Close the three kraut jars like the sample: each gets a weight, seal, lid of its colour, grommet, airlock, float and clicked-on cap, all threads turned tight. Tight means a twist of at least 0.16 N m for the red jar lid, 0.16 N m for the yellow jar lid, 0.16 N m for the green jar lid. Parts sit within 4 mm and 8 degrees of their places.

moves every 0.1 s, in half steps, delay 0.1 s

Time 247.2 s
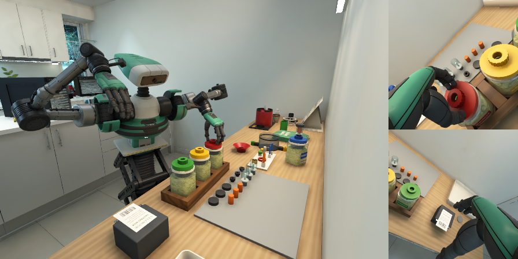C516 R431529419499600500580501440096t515488623i521606624m504606625r487607622l472604602e345533431 L517578483499600499418500557052t515487624i524420625m506420625r490459566l478461559e537522571

L502498500502406498500t500496500i500502500
L500498500502426498500t500487499i500506500m500505499r500500497l501500498
L498500502502456500500t499496500i500504500m500504500r500501500l501500500e488480453
L500500502502480500500t499494500i500508500m500508500l500500501
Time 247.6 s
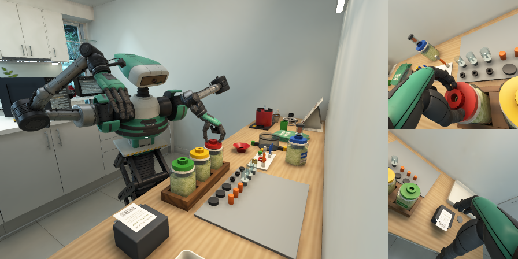C516 R431529419499600500580501440096t515488623i521606624m504606625r487607622l472604602e345533431 L517578483500600499400500499041t515479624i524424625m506423624r490459565l479461558e534513555

L500500502502490500500i500504500m500509501r500500501
Lt500497500i500504500m500504500
L500498500500498500500t500502500i500504500m500499500
Li500504500
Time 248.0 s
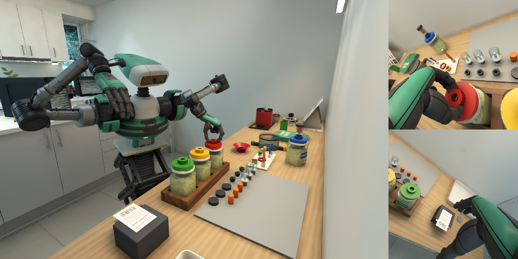C516 R431529419499600500580501440096t515488623i521606624m504606625r487607622l472604602e345533431 L518578483501600500400501492034t515478624i524430625m506429625r490460566l478461560e534513553

Lt501489498m500507498r500500499l501500499
Lt502479495i499508498m500512497r500500497l501500497
L498500500500504502500t501485497i499505498m500508498
L500500500500524500500t501484496i499507498m500508498r500500497l501500497
L500500500500546500500t501481495i499509498m500510497r500500497l501500497
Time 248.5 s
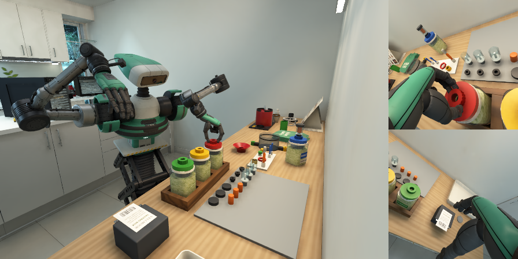C516 R431529419499600500580501440096t515488623i521606624m504606625r487607622l472604602e345533431 L517578483500600500400500495031t515476624i524431625m506430625r490460563l479461557e535513555

L500500500500570500500t501480495i499509498m500511497
L500500500500588500500r500500497l500500498e513542591
L500502500500594500500r500499497l500500498
L500502500500596500500t502478494i499509498m499511496l500500498
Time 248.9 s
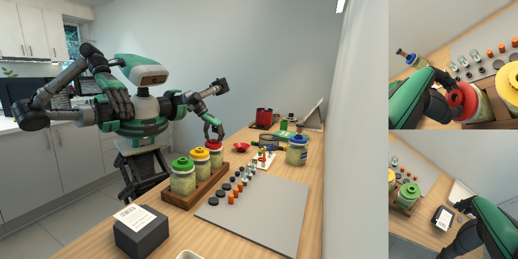C516 R431529419499600500580501440096t515488623i521606624m504606625r487607622l472604602e345533431 L517578483500600500408500540030t515476624i524431625m506431625r490460560l479461554e537519567

L500502500500596500500t502480495i499508498m499510497r500499498l500499498
L500504500500596500500t502477493i499509497m500511496r500499498
L500504500500596500500t502475492i498511497m500512495
L500504500500596500500t502472491i498512497m500513495r499499499l500499499e489528535
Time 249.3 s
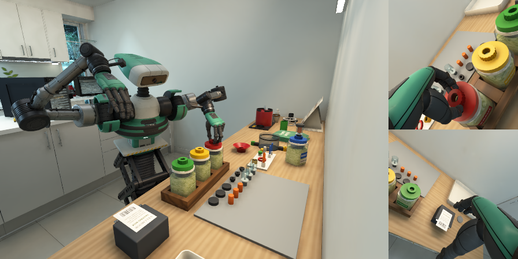C516 R431529420499600500580501440096t515488623i521606624m504606625r487607622l472604602e345533431 L517578483500600500464500593030t515476624i524432625m506431625r490459557l479460552e536534588

L500504500500596500500r499499499
L500504500502596500500t502471490m500514495l500499499
L502504500502596500500t501472490r500499499
L500504500500596500500t501473491m500513495e513482454
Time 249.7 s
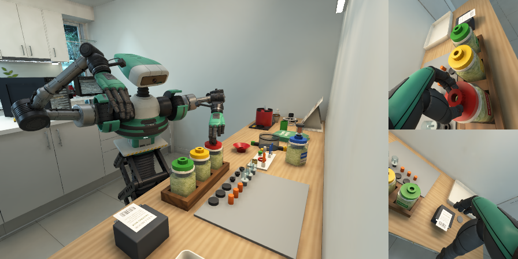C516 R431529420499600500580501440096t515488623i521606624m504606625r487607622l472604602e345533431 L517578483501600500533500594029t516476624i524431625m506431625r490458556l478459551e536535587

L500504498500586502500t500475492i499512497m500512496
L500502498502572502500
L500502498502558500500t500476493i499510497m500511496
L500504498502548500500t499477493
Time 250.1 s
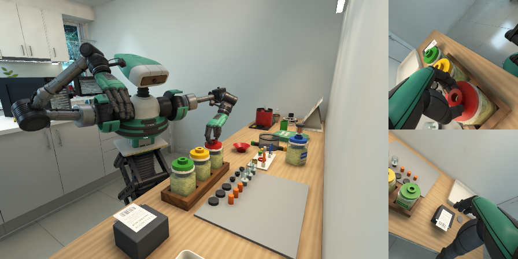C516 R431529420499600500580501440096t515488623i521606624m504606625r487607622l472604602e345533431 L518578483500600499580500561029t516476624i524432625m506431625r490457556l478459551e539532578

L500502500502542500500t499478493e504484462
L500502500502540500500i498509498
L500502498504540499500
L498502498504538499500t499476493i498511497m500512496
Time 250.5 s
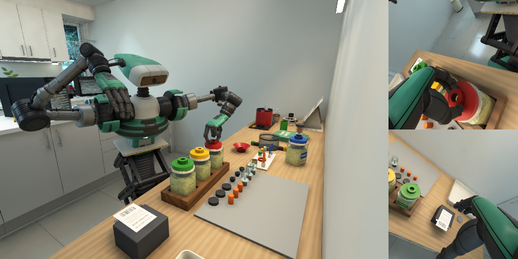C516 R431529419499600500580501440096t515488623i521606624m504606625r487607622l472604602e345533431 L518578483500600499594500534030t516475624i524431625m506431625r490457556l478459551e540530570

L498502498502538500500t499475492i498512497m500513496
L500502498502538500500
L500502498502538500500
L498502498504538499500e499490464
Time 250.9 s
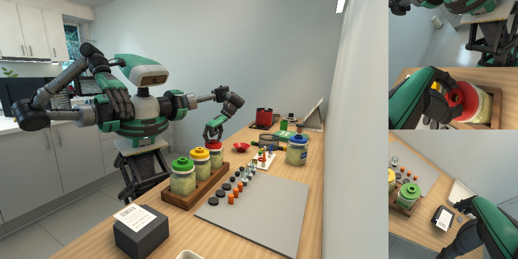C516 R431529420499600500580501440096t515488623i521606624m504606625r487607622l472604602e345533431 L518578483500600499600500507030t516475624i524431625m506431625r490457556l478459551e540529563

L498502500504538499500
L498502500502538500500
L498502500502530500500
L500502500504520499500t495475492m500512496
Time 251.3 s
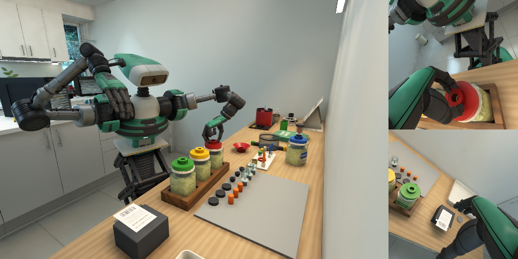C516 R431529419499600500580501440096t515488623i521606624m504606625r487607622l472604602e345533431 L518578483500600499598500481030t518476624i523431625m506432625r490457556l478459551e540528557

L500502500504516499500
L498502500502514498500
L498502500502514498500t493475492
L500502500502516500500
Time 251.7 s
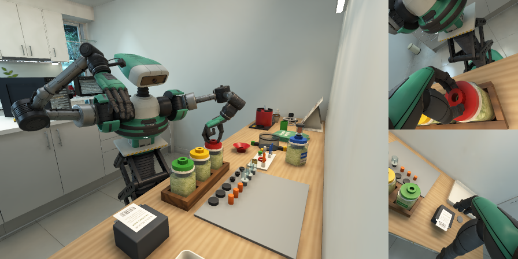C516 R431529419499600500580501440096t515488623i521606624m504606625r487607622l472604602e345533431 L518578483500600499596500472030t519476624i523431625m506432625r490457556l478459551e540528555

L500500500500498500500
Lt492475492i500512497
hold
hold
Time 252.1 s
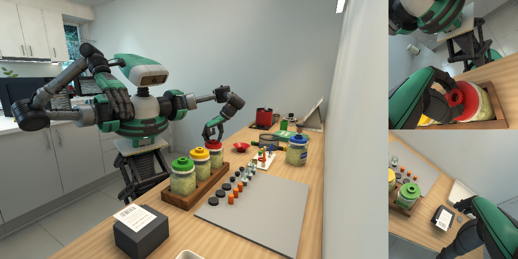C516 R431529420499600500580501440096t515488623i521606624m504606625r487607622l472604602e345533431 L518578483500600498596500472030t517475624i524431625m506431625r490457556l478459551e540529555

Lt492476492
Lt494483495i499508498m501509497
Lt498495499i500502499m500503499
Lt500501500i500499500m500499500
Lt500501500i500499500m500499500
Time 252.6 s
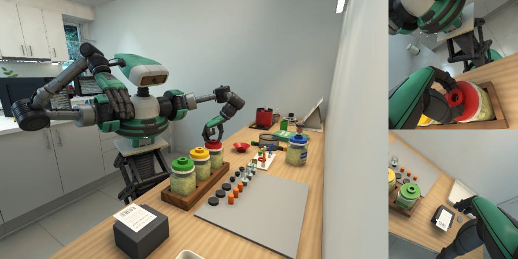C516 R431529419499600500580501440096t515488623i521606624m504606625r487607622l472604602e345533431 L518578483500600499596500472032t518477624i524430625m506430625r490457556l478459551e540528555

Lt499501500i500498500m500498500
Lt499502500i500498500m500498500
Lt498506500i500494500m500493500r500501502l500501501
Lt498511500i500490500m500490500r500501504l500501504
Lt498508500i500492500l501502504
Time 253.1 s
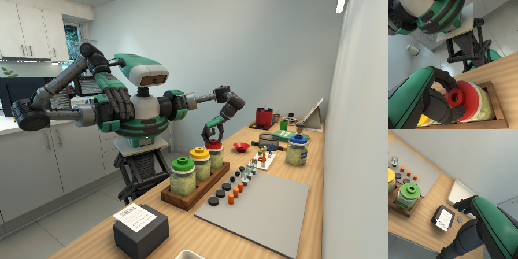C516 R431529419499600500580501440096t515488623i521606624m504606625r487607622l472604602e345533431 L518578483500600499596500472041t517481624i524425625m506425625r490458557l478459551e540528555

Lr500501506l500500504
Lt499501500r500500504l500500502
Lr500500503l500500502
L500494500m501500500r500500502
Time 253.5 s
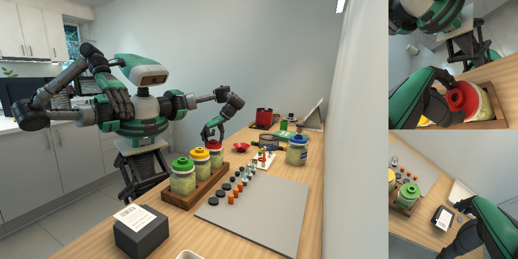C516 R431529419499600500580501440096t515488623i521606624m504606625r487607622l472604602e345533431 L518578483500600499596500472054t516488624i524419625m506419625r490459563l478460556e540528555

L500478500r500500502l501500502
L505460497500498500500t500496500i499504500m500503500r500501503l501501503
L527452484500492500500t500495500i499505500m500505500r500501502
L551458469500484500500t500495500i500505500m500505500e493484475
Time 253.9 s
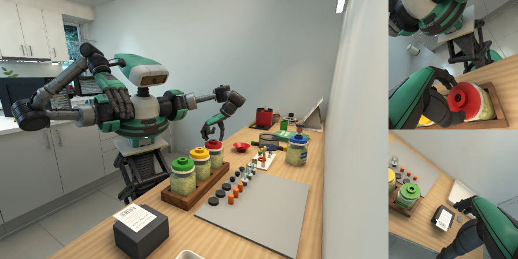C516 R431529419499600500580501440096t515488623i521606624m504606625r487607622l472604602e345533431 L519573482500600499596500473051t515486624i524421625m506420625r490459566l479461559e539527554

L573488456500478500500t499496500i500505500m500505500e493490465
L582524450502474500500t499496500m500504500e495506458
L573560456502470500500t500493499i500503500m500504499r500500499l500500499e499524464
L558586465500470500500t500499500i500501500m500501500r500500499l500499500e503534473
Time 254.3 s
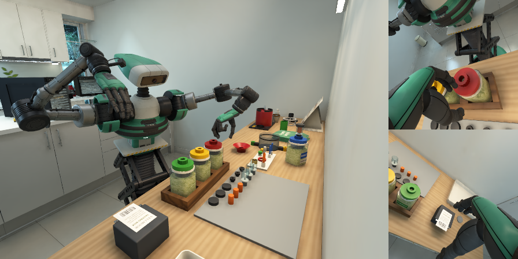C516 R431529419499600500580501440096t515488623i521606624m504606625r487607622l472604602e345533431 L534573472500600500599500490040t515481624i524427625m506426625r490460566l479461559e538528545

L542600475500472498500t501493499i500503500m500504499e505538485
L531606483500474498500t500501500i500499500m500499500r500500501l500500501e505540495
L524606487500476498500e505542495
L518594490500478498500m500498501e504536497
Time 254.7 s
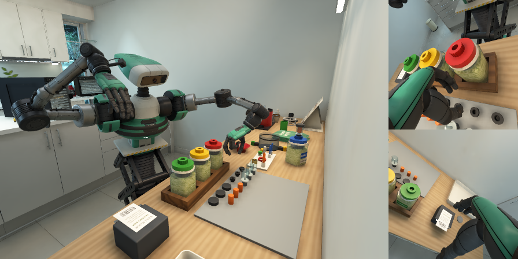C516 R431530419499600500580501440096t515488623i521606624m504606625r487607622l472604602e345533431 L542594468500600501599500510034t515477624i524428625m506428624r490460566l478461560e539536542

L513568493500482498500
L507542496498488500500
L504520497
L500506500
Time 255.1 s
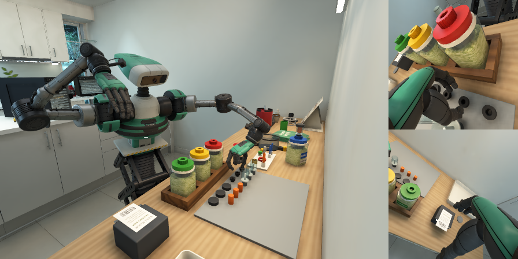C516 R431529419499600500580501440096t515488623i521606624m504606625r487607622l472604602e345533431 L545607466500600500598500521038t515479624i524426625m506427625r490460567l478461560e539541542

hold
hold
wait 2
L500498502
hold
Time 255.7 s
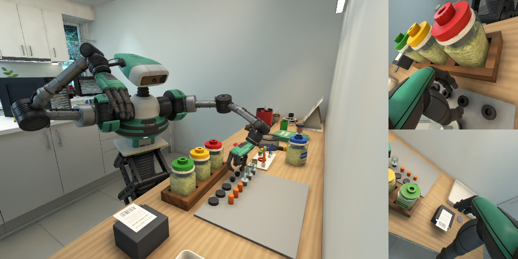C516 R431529419499600500580501440096t515488623i521606624m504606625r487607622l472604602e345533431 L545607466500600500598500521038t515479624i524426625m506427625r490460567l478461560e539541542

L500498500
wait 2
L500502502
L503512505
L507524507
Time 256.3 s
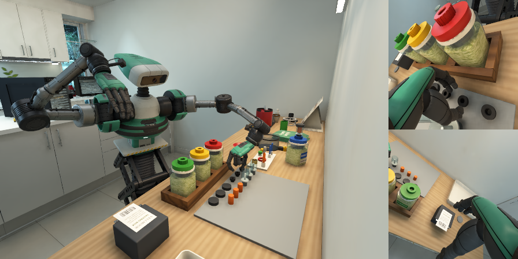C516 R431529419499600500580501440096t515488623i521606624m504606625r487607622l472604602e345533431 L545607466500600500598500521038t515479624i524426625m506427625r490460567l478461560e539541543

L507528505
L502528502
L500516500
hold
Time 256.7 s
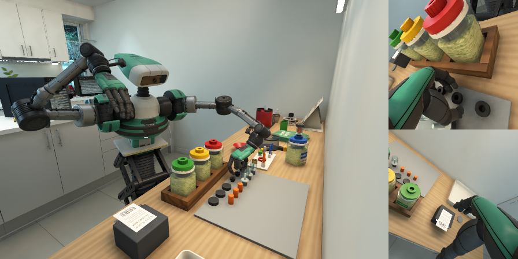C516 R431529419499600500580501440096t515488623i521606624m504606625r487607622l472604602e345533431 L546613467500600500598500521038t515479624i524426625m506427625r490460567l478461560e539544542

hold
Lt500495500i500505500m500506500
Lt500490500i500510500m500511500
Lt500489501i500511501m500512500
Lt500492500i500506500m500506499
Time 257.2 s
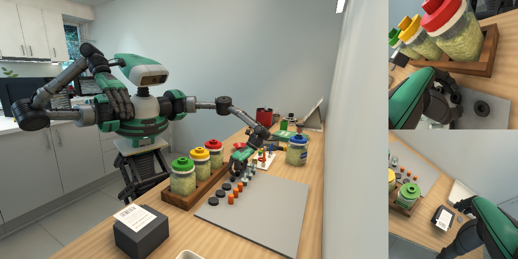C516 R431529419499600500580501440096t515488623i521606624m504606625r487607622l472604602e345533431 L546613467500600500598500521024t515473624i524433625m506434626r490460567l478461560e539544542

Lt500502500i500505500m500500499
Lt500495498i499502499m500504498r500500499l501500499
Lt501488496i499504498m500507497r500500497l501500497
Lt501487496m500506498
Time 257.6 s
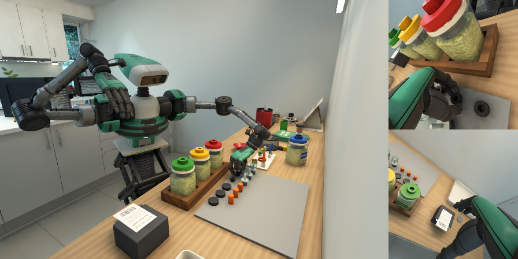C516 R431529419499600500580501440096t515488623i521606624m504606625r487607622l472604602e345533431 L546613467500600500598500521020t515472624i524437625m506437625r490460566l479461559e539544542

L498490500t501488497i500504499m499506499r500500497l501500497
L498470500i499505499m499507498r500500497l501500497
L498444500r500500497e500470510
L496418499r500500497l500500498e500460508
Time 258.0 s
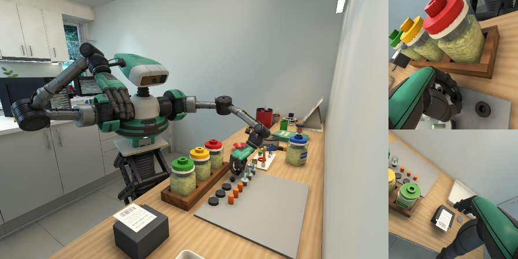C516 R431529419499600500580501440096t515488623i521606624m504606625r487607622l472604602e345533431 L546611467500600500598500521018t515470624i524437625m506437626r490460562l479461556e539543543

L481408490502492500500r500500497l500500498e499460513
L458416474502478500500e499462515
L439428462500468500500t500489497r500499497l500499498e498466521
L428432456498464500500e498468519
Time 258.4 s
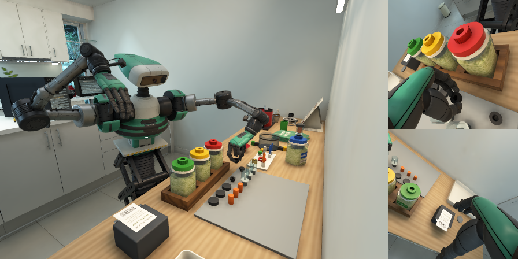C516 R431529419499600500580501440096t515488623i521606624m504606625r487607622l472604602e345533431 L540591463500600501595499531019t515470624i523437625m506437626r490460559l479461553e539532546

L423436455500462500500t500488497e495466507
L421440453500462500500t500486496i500506498m500508497r499499499l500499499e494464501
L420446451498462502500t500488497m500507497e489464498
L418454450498462502500r500498499l500499499e486460491
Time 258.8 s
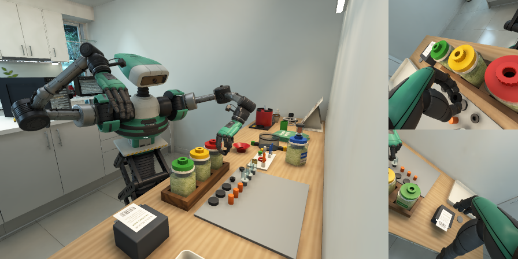C516 R431529419499600500580501440096t515488623i521606624m504606625r487607622l472604602e345533431 L523578453501600501583499556018t515470624i524437625m506437626r490459557l479459552e538525547

L413464446500460500500t501486496m500508497e481458477
L411472445498460500500t501488497i499504499m500507498e476454472
L409478443498462500500t501486496i499505499m500508497e468450464
L407482444498464500500t501484495i499506498e458444454
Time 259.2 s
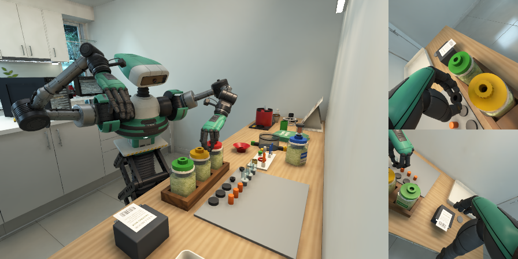C516 R431530419499600500580501440096t515488623i521606624m504606625r487607622l472604602e345533431 L505571442500600501563499578018t515470624i524437625m506437626r490458556l478459551e532515540

L409488445498466500500m500509496r499499500
L418496450498466500500
L439504462500472500500i498507498
L462506475500480500500
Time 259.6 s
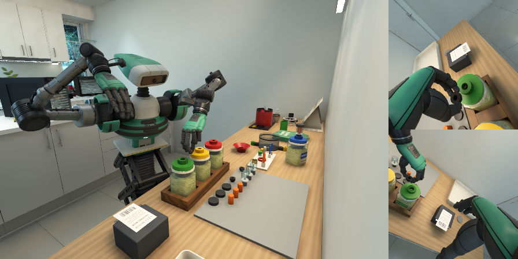C516 R431529419499600500580501440096t515488623i521606624m504606625r487607622l472604602e345533431 L486569431500600501542499591018t515470624i524438625m506437626r490457556l478459551e522505530

L481504488498488500500t501486496i499505499m499508497e475478487
Lt501489497i499504499m500507497
hold
hold
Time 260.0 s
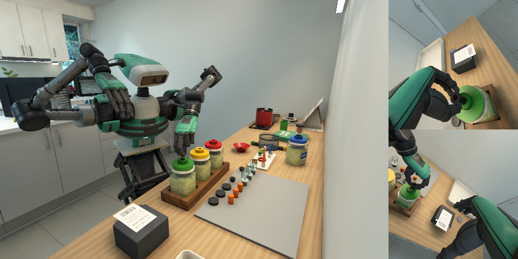C516 R431529419499600500580501440096t515488623i521606624m504606625r487607622l472604602e345533431 L482570428500600500535500594018t515470624i524437625m506437626r490457556l478459551e519502529

L500500500
hold
hold
L498500500
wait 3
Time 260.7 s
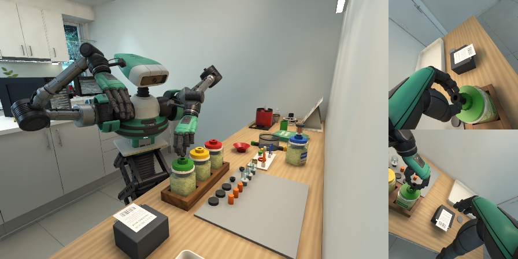C516 R431529419499600500580501440096t515488623i521606624m504606625r487607622l472604602e345533431 L482570428500600500536500593018t515470624i523437625m507437626r490457556l478459551e519502528

L500510502
L499520504
L499524504
L500520502
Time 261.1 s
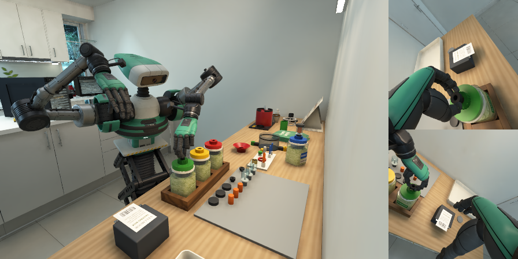C516 R431529419499600500580501440096t515488623i521606624m504606625r487607622l472604602e345533431 L482574429500600500536500593018t515470624i523437625m507437626r490457556l478459551e519503528

L500514502
hold
Lt500488497
L500502500t501486496i500506498m499508497
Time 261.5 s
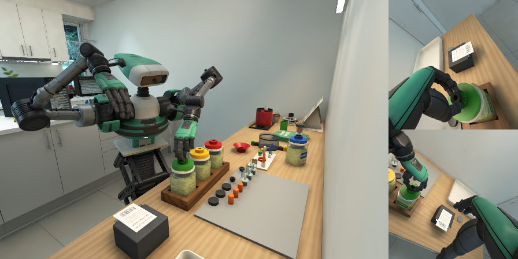C516 R431529419499600500580501440096t515488623i521606624m504606625r487607622l472604602e345533431 L482575429500600500535500594019t515471624i523437625m507437625r490457556l478459551e519503528

Lt501489497i500504499m499506498
Lt500496499i500501500m500502499
Lt500501500i499499500m501499500
Lt500501500i499498500m501498500
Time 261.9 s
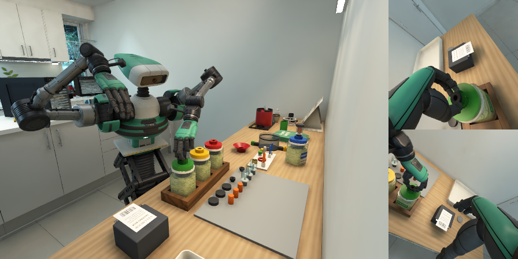C516 R431529419499600500580501440096t515488623i521606624m504606625r487607622l472604602e345533431 L482575429500600500536500593020t515472624i524437625m507437625r490457556l478459551e519503528

Lt500501500i500497500m500498500
Lt500502500i500496500m500497500
Lt500505500i500493501m500492501r500501501l500501501
Lt500507500i500490501m500490501r500500503l501502503
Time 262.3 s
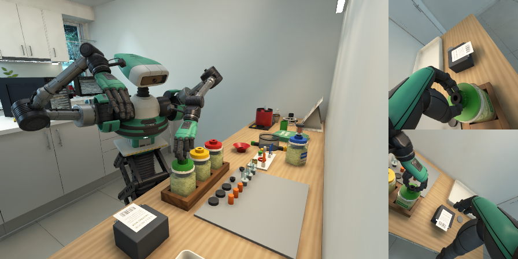C516 R431529419499600500580501440096t515488623i521606624m504606625r487607622l472604602e345533431 L482575429500600500536500593026t515475624i523433625m507434625r490457556l478459551e519503528

Lt500504500m500489500r500502506l501502505
Li500497500r500501503
L500496500m499500500r500503504
L500480500i500501500r500501505l500500502
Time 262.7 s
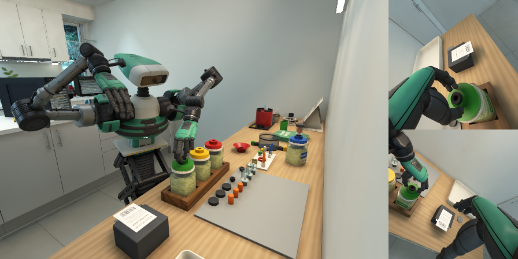C516 R431529419499600500580501440096t515488623i521606624m504606625r487607622l472604602e345533431 L482575429500600500536500593039t515479624i523427626m507424625r490459561l479461556e519503528

L503464504t500501500
L520456516500506500500m500501500r500500502l500500502
L541458530500514500500r500500501e531512541
L567480547500522500500i500499500l501500502e547530551
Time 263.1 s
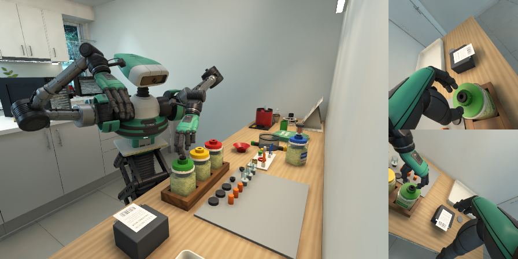C516 R431530419499600500580501440096t515488623i521606624m504606625r487607622l472604602e345533431 L486567432500600500540500592038t515479624i523427626m506426625r490460566l478461558e523504533

L582502559502528500500e555546558
L589514563502530500500e553556560
L588518561502530500500e544556554
L586518560502530500500e533546550
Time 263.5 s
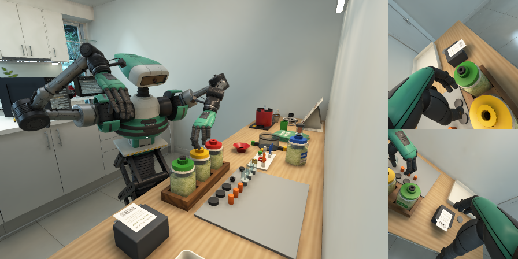C516 R431530419499600500580501440096t515488623i521606624m504606625r487607622l472604602e345533431 L505569445501600500558500581038t515480624i523426626m506426625r490460566l479461559e534514546

L584522560502530502500e525542544
L584528562500530500500e522544538
L584534560500530500500e517538531
L583538556502530500500
